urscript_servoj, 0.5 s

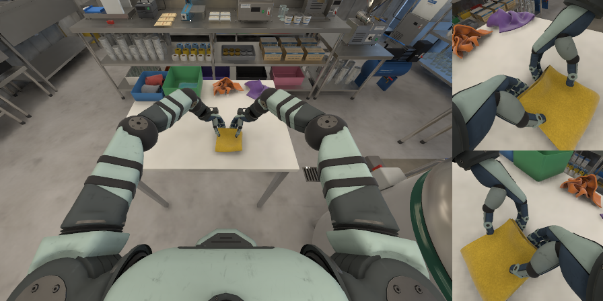R joints 93 11 67 47 44 -32 -46, 613 -39 843, -45 36 -82, 88 33 -34, 52, tips 12 7 105, 17 71 105, 3 72 105, -10 72 102. L joints 92 6 64 40 43 -37 -46, 618 24 841, -46 -36 -81, -87 34 35, 51, tips 13 -7 104, 18 -71 105, 3 -71 105, -11 -72 102. Torso joints 686. Base. Head 0 56. Camera 127 0 1407, 56 0 -83, 0 -100 0
servoj([1.6227, 0.1995, 1.1634, 0.8151, 0.7748, -0.5534, -0.8022]) # right
rq_move(92) # right
set_thumb([0.012, 0.007, 0.105]) # right
set_index([0.017, 0.071, 0.105]) # right
set_middle([0.003, 0.072, 0.105]) # right
set_ring([-0.010, 0.072, 0.102]) # right
servoj([1.6098, 0.1119, 1.1127, 0.6914, 0.7543, -0.6372, -0.7958]) # left
rq_move(92) # left
set_thumb([0.013, -0.007, 0.104]) # left
set_index([0.018, -0.071, 0.105]) # left
set_middle([0.003, -0.071, 0.105]) # left
set_ring([-0.011, -0.072, 0.102]) # left
set_torso([0.686])
set_base([0.000, 0.000, 0.0000])
set_head([0.0000, 0.9778])

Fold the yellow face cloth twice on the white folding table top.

servoj([1.6095, 0.1100, 1.0894, 0.6364, 0.7512, -0.6718, -0.8140]) # right
rq_move(91) # right
set_thumb([0.012, 0.008, 0.105]) # right
set_index([0.017, 0.072, 0.105]) # right
set_middle([0.003, 0.071, 0.105]) # right
set_ring([-0.010, 0.071, 0.102]) # right
servoj([1.5936, 0.0368, 1.0340, 0.5410, 0.7207, -0.7465, -0.7879]) # left
rq_move(91) # left
set_ring([-0.010, -0.072, 0.102]) # left
set_base([0.000, 0.000, -0.0001])
